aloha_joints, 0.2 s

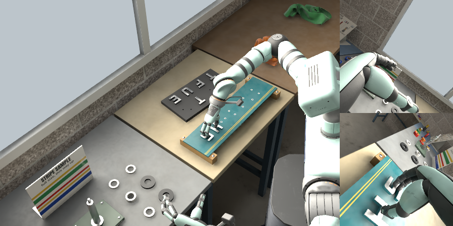R joints 65 79 -62 120 -104 52 158, 448 -186 61, 1 -1 -100, 47 88 -1, 45, tips 12 9 104, 17 67 105, 3 67 105. L joints -6 78 45 120 128 -46 76, 431 332 371, 28 -95 -16, -96 -28 -4, 81, tips 13 10 103, 18 -89 104, 3 -89 105. Torso joints 209. Base. Camera 266 885 1292, 22 -66 -72, -97 -24 -7
[-0.112, 1.356, 0.791, 2.094, 2.228, -0.797, 1.335, 1.00, 0.013, 0.010, 0.103, 0.018, -0.089, 0.104, 0.003, -0.089, 0.105, 1.135, 1.385, -1.080, 2.100, -1.817, 0.907, 2.756, 0.56, 0.012, 0.009, 0.104, 0.017, 0.067, 0.105, 0.003, 0.067, 0.105, 0.209, 0.000, 0.000, 0.000]

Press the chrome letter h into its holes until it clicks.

[-0.108, 1.367, 0.788, 2.090, 2.227, -0.792, 1.339, 1.00, 0.013, 0.010, 0.103, 0.018, -0.089, 0.104, 0.003, -0.089, 0.105, 1.102, 1.374, -1.092, 2.087, -1.823, 0.871, 2.748, 0.56, 0.012, 0.010, 0.105, 0.018, 0.068, 0.106, 0.003, 0.068, 0.105, 0.207, 0.000, 0.000, 0.000]
